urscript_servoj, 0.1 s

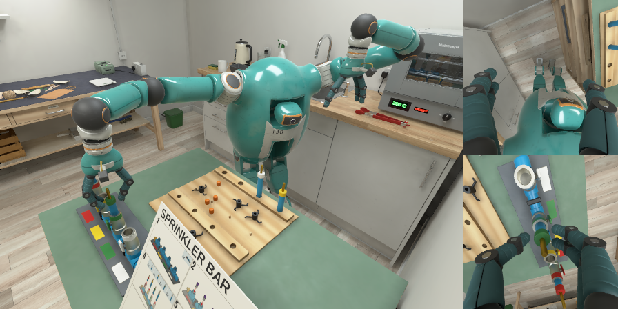R joints 61 95 -43 54 92 -96 59, 402 -698 182, 2 -6 -100, 14 -99 6, 32, tips 0 -25 145, 12 24 147, -12 24 147. L joints 121 61 -64 114 -55 101 -3, 325 97 330, 0 0 -100, 0 -100 0, 126, tips 0 75 145, 12 -74 147, -12 -74 147. Torso joints 469. Base. Camera 971 -583 635, -79 31 -53, 36 93 2
servoj([1.0647, 1.6557, -0.7457, 0.9374, 1.6048, -1.6727, 1.0279]) # right
rq_move(190) # right
set_thumb([0.000, -0.025, 0.145]) # right
set_index([0.012, 0.024, 0.147]) # right
set_middle([-0.012, 0.024, 0.147]) # right
servoj([2.1171, 1.0563, -1.1091, 1.9934, -0.9681, 1.7660, -0.0541]) # left
rq_move(0) # left
set_thumb([0.000, 0.075, 0.145]) # left
set_index([0.012, -0.074, 0.147]) # left
set_middle([-0.012, -0.074, 0.147]) # left
set_torso([0.469])
set_base([0.000, 0.000, 0.0000])

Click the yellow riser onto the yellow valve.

servoj([1.1092, 1.6529, -0.7411, 0.9184, 1.5778, -1.7139, 1.0187]) # right
rq_move(188) # right
set_index([0.012, 0.024, 0.146]) # right
set_middle([-0.012, 0.025, 0.147]) # right
servoj([2.1160, 1.0574, -1.1092, 1.9940, -0.9682, 1.7657, -0.0549]) # left
set_base([0.000, 0.000, 0.0001])
